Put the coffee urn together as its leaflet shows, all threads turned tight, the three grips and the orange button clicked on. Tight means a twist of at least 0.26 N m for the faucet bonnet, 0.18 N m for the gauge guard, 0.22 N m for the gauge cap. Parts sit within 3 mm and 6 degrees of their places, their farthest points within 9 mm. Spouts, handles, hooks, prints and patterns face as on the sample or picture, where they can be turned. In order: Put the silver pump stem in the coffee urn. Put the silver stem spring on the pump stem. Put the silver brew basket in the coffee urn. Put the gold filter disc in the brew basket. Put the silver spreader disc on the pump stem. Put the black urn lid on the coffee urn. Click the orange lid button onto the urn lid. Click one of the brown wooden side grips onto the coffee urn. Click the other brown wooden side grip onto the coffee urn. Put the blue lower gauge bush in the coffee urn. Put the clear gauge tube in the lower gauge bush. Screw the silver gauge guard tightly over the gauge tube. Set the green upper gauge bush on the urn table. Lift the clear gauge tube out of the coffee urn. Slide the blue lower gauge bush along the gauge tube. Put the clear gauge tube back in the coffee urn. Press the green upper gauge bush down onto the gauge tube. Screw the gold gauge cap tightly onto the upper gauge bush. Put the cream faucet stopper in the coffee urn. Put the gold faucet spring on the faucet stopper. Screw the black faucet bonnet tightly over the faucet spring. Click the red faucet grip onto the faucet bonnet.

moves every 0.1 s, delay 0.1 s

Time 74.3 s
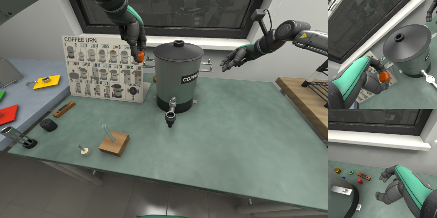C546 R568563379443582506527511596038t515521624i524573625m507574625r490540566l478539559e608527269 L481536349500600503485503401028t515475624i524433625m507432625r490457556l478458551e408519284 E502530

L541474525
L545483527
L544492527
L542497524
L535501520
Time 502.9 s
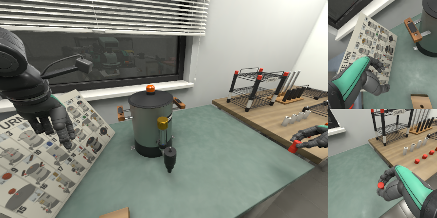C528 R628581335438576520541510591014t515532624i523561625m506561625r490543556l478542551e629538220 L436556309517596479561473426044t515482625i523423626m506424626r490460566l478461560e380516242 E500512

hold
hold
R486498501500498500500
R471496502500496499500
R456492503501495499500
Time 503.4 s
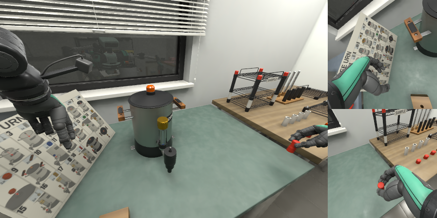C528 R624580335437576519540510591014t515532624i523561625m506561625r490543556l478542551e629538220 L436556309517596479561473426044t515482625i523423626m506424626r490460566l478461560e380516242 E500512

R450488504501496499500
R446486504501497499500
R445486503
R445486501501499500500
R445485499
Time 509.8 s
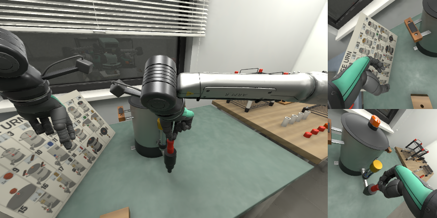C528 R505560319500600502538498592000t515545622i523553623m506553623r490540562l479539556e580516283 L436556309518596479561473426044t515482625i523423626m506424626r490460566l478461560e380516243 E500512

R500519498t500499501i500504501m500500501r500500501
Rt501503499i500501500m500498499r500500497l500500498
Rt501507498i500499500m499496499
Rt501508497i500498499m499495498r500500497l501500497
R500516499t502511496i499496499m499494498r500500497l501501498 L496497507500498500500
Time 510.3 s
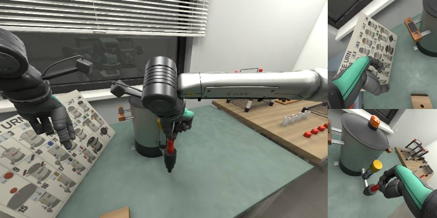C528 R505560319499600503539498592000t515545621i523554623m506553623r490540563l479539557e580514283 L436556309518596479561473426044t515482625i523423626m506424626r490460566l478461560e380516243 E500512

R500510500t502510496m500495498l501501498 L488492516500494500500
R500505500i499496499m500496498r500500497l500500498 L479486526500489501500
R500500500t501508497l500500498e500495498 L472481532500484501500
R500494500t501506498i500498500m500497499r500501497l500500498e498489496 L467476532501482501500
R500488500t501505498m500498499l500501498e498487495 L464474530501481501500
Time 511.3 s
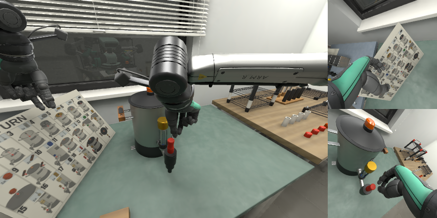C528 R508554318500600500538500592002t515539624i524556626m507555625r490540566l479539559e583509279 L411539330524596488587474458044t515482625i523423626m506424626r490460566l478461560e387509250 E500512

hold
hold
R512498497500499500500t500505500i500495500m500496500 L490496503500496500500
R523496495500498500500t501506498i499497499m500498499r500500499 L479492507500492499500
R528494494t502518493i498490496m499492496r500500497l500500498 L468489509500488499500
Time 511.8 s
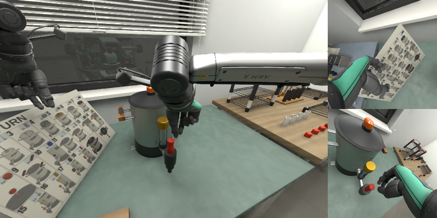C528 R510554318501600500539500592001t515539625i524555626m507555625r490540566l479539560e585509278 L409539331523597489588474460044t515482625i523423626m506424626r490460566l478461560e388509250 E500512

R525495495500498500500t504529486i496485493m498486493l501500497 L463490508500485499500
R515498497t504531484i496484493m498484492r500500497 L463497505500484499500
Rt503521490i497489495m499489495r500500497l501501497 L470505503500484500500
R500500500t501511495i499493497m499494497 L481510502500487500500
Rt501503498i501497499m499499499r500500497l500500498 L490510501500490500500e500500500
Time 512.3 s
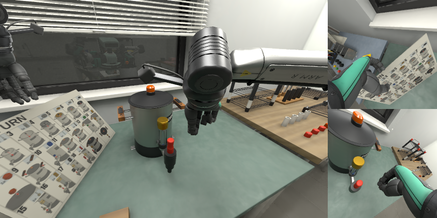C528 R520552316500600501536499593000t515547622i523552625m507551625r491540562l479539556e594511273 L393536335527596495594472483044t515482625i523423626m506424626r490460566l478461560e388509252 E500512

Rt500498500i500499500m499501500r499500497l500500498 L496506500
Ri499500500l500500498
Ri499499500r500501499l500501499
Rl500501500
Rr500501501l500500501
hold
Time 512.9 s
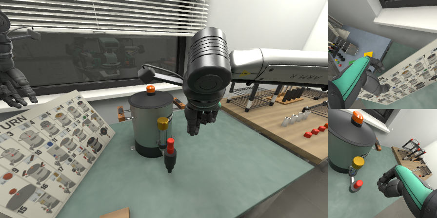C528 R520552316500600501536499593000t515544623i524552626m505552625r490541559l479541553e594511273 L390539335528596498596472491044t515482625i523423626m506424626r490460566l478461560e388510252 E500512

L500501499t500496500i500503500m500503500
Rr500500501 L495509500t500494500i500505500m500506500
Rm500499500l501500501 L490517502t500494500i500505500
L491522502t500495500i500506500m500506500
L496521501t500495500i500506500m500506500
L502519500t500495500i500506500m500506500
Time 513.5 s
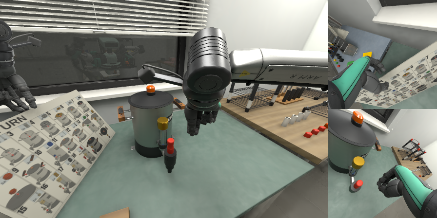C528 R520553316500600501536499593000t515544623i524552626m505552625r490541560l479540555e594511273 L388545336528596498596472491031t515476625i523429626m506430626r490460566l478461560e387512252 E500512

Rt501502500i500498499 L506515499t500495500i500506500m500506500
L505509499t500495500i500506500m500506500
L502503499499500500500t500495500i500506500m500506500
Lt500495500i500506500m500506500
L501499500t500494500i500506500m500506500
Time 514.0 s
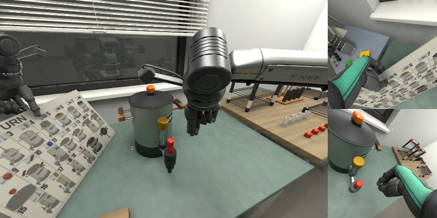C528 R520552316500600501536499593000t515544623i525551625m505552625r490541561l479540555e594511273 L389552336528596497596472491013t515468625i523439626m506440626r490460566l478461560e385515251 E500512

Rm501499499 Lt500494500i500506500m500506500
Lt500494499i500506499m500506499
Lt500494499i500505499m500501499
Lt500493498m500504498
Ri499498499 Lt502483493i498508496m499509495r500500498l501500498
Lt503474488i496513494m499513493r500500497
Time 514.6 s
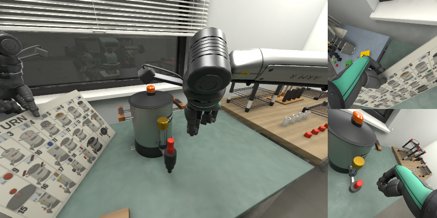C528 R520553316500600501536499593000t516544623i525552625m507552625r490541561l479540555e594511273 L389551336528596497596472491000t515461625i524447626m506447626r490460566l478461560e386515252 E500512

Lt503473487i496514494m499514492r500500497l501499497
Lr500500497
Li497514494r500500497l501500498
Lr500500497l500500498
Lr500500497l500500498
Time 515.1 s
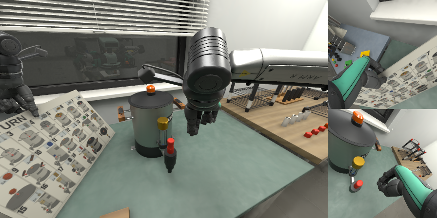C528 R520553316500600501536499593000t516544623i525552625m507552625r490541561l479540555e594511273 L389551336528596497596472491000t515459624i523447626m506447625r490460561l479460556e386515252 E500512

L503498499
L508494499r500499497l500499498
L514491499
L518490498
L520490498r499499499l500499498e505492502
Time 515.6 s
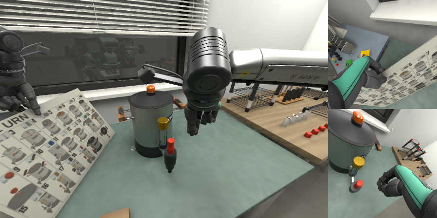C528 R520553316500600500536499593000t516544623i525552625m507552625r490541561l479540555e594511273 L393549335528596497596472491000t515459624i523447626m506447625r490459557l479459553e386514252 E500512

L521490498e506491502
L520491498
L519493498r500499499
L517493498
L514495498
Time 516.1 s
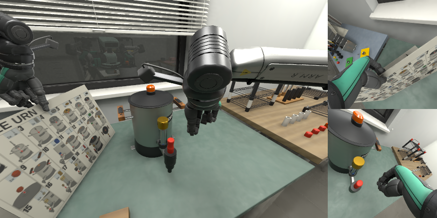C528 R520552316500600500536499593000t516544623i525552625m507552625r490541561l479540555e594511273 L403545334527596497596472491000t515460624i523447625m506447625r490458556l478458551e389510253 E500512

Ri499498500 L509496498
hold
hold
hold
L500488500
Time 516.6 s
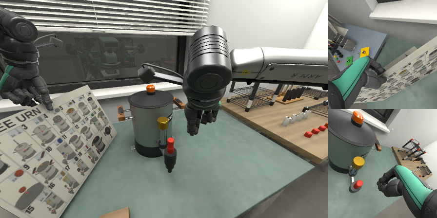C528 R520552316500600500536499593000t516544623i524552626m507552625r490541561l479540555e594511273 L406544334527596497596472491000t515460624i523447625m506448625r490457556l478458551e389510254 E500512

L500478500500502500500
L498472501500507500500
L494474502500512500500
L489475505501516500500
L485476508501519500500e504493499
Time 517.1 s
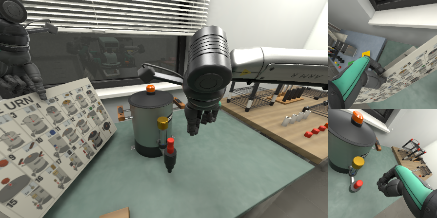C528 R520552316500600501536499593000t516544623i524552626m507552625r490541561l479540555e594511273 L404534335527596494594472480000t515460624i523447625m506448625r490457556l478458551e391507255 E500512

L484480509500520500500e505493501
L485483509500520500500e504495501
L487487509501520500500
L489490508501521500500
L491494507500520500500
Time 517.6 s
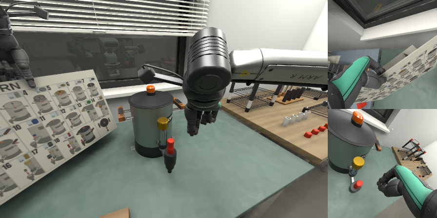C528 R520553316500600501536499593000t516544623i524552626m507552625r490541561l479540555e594511273 L397526339523596485582472449000t515460624i523447625m506448625r490457556l478458551e393505255 E500512

L493497507500520500500
L496501506501520500500
L498503504501520500500
L500506500501520500500
L502509497500520500500
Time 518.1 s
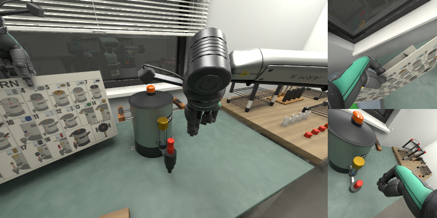C528 R520553316500600500536499593000t516544623i524552626m507552625r490541561l479540555e594511273 L394526342517596478559472424000t515460624i523447625m506448625r490457556l478458551e393507256 E500512

L502515494500518500500e488509489
L502519492500515500500e486511485
L500523492500510500500e486513487
L499523495500506500500e489512491
L499515498500503500500
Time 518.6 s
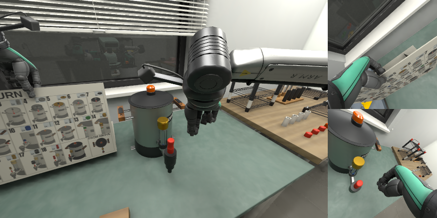C528 R520552316500600500536499593000t516544623i524552626m507552625r490541561l479540555e594511273 L394536339510596475537473411000t515460624i523447625m506448625r490457556l478458551e387512251 E500512

L500505499
hold
hold
hold
L504507501500501500500
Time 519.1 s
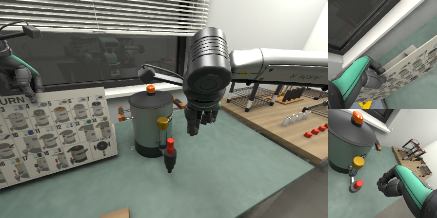C528 R520552316500600500536499593000t516544623i524552626m507552625r490541561l479540555e594511273 L394539339509596475536473411000t515460624i523447625m506448625r490457556l478458551e385514250 E500512

L507515503500502500500
L507518503
L503514502
L500510506
L496507511
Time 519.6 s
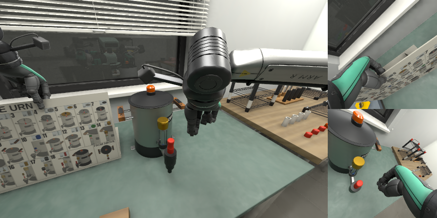C528 R520553316500600500536499593000t516544623i524552626m507552625r490541561l479540555e594511273 L396546340509596475534473410000t515460624i523447625m506448625r490457556l478458551e384516250 E500512

L494507517m499512494
L492507520
L492508519
L493507517
L494507514t502474488m497513493
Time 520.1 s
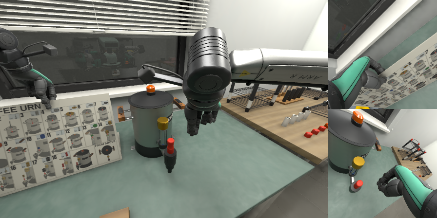C528 R520553316500600500536499593000t516544623i524552626m507552625r490541561l479540555e594511273 L393550349510596474534472410000t515460624i523447625m508448625r490457556l478458551e388516256 E500512

L496506511t502480492i498511496m498510495e507499508
L498504506t501493498i500504499m501504498e504498504
L499502502t501500500i500499500m504500500
Lt500501500i500498500m501498500
Lt500501500i500498500m501498500
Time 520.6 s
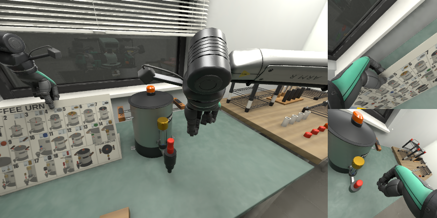C528 R520553316500600501536499593000t516544623i524552626m507552625r490541561l479540555e594511274 L391552353509596474534473410000t515462625i523446626m507447626r490457556l478458551e391516261 E500512

Lt500501500i500497500m501497500
Lt500504500i500494500m501493500r500501501l500501501
Lt500512499i500489500m500488500r500503503
Lt500514499i500488500m499487500r500502506l501502505
Lt500508500l501501504
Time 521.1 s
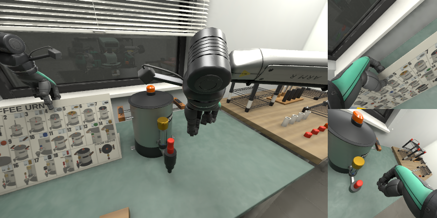C528 R520553316500600501536499593000t516544623i524552626m507552625r490541561l479540555e594511273 L391552353509596474534472410019t515470624i523437626m508436626r490460558l478459552e391516260 E500512

Lr500500503
Lm499499500r500500502l500500502
Li501499500r500500502
Lr500500502l500500502
Lr500500502l500500502
L500499500r500500502
L500497501r500500502l500500501
L499495502l501500501
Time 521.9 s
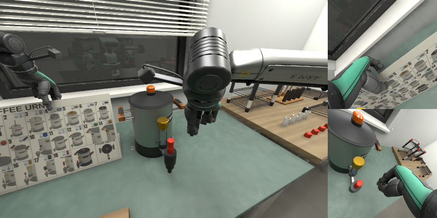C528 R520553316500600501536499593000t516544623i524552626m507552625r490541561l479540555e594511273 L391552353509596474534473410030t515476625i524430626m506430626r490460565l478460558e391516260 E500512

L499493503
L498490504
L498486506
L497483508
L497482509
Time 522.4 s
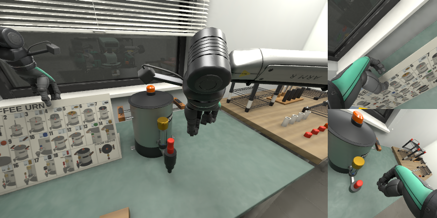C528 R520553316500600501536499593000t516544623i524552626m507552625r490541561l479540555e594511273 L390548355509596474534472410030t515476625i524430626m506430626r490460566l479461559e394515263 E500512

L498488505
hold
L500499500
hold
hold
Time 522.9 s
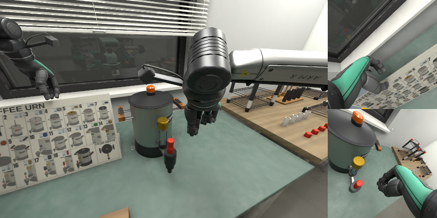C528 R520553316500600501536499593000t516544623i524552626m507552625r490541561l479540555e594511273 L389544357509596474534472410030t515476625i524430626m506430626r490460566l479461559e398513267 E500512

R509499499t500499499i500500499m500501500 L500488499t500505500i500495500m500495500
R517497497t500489501i502512502m500509501r500500502l500500502 L500476497t500502500i500498500m500498500
R522495496t500479501i501517501m501519501r500500503l500498503 L501469485t500507500i500494500m500494500
R523495495t500478501i500519500m500520501r500501503 L501472472t500505500
R522495495t499486500i498513498r500500502l500499502 L499482458e468495462
